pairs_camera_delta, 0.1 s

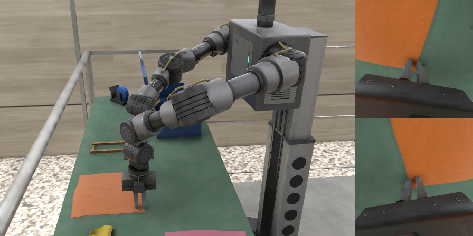R -148 215 1394, -1 91 41, -99 4 -10, 13. L -127 295 1218, 0 91 41, 99 -4 10, 13. Base. Camera 786, 0 -91 -41

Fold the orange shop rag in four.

R: position x=-2 y=+0 z=+0 rotation rx=+0.1 ry=+0.1 rz=+0.0 grip=-3 | L: position x=-2 y=+1 z=+0 rotation rx=+0.1 ry=+0.0 rz=+0.0 grip=-3 | base forward=+0 left=+0 turn_left=+0.0
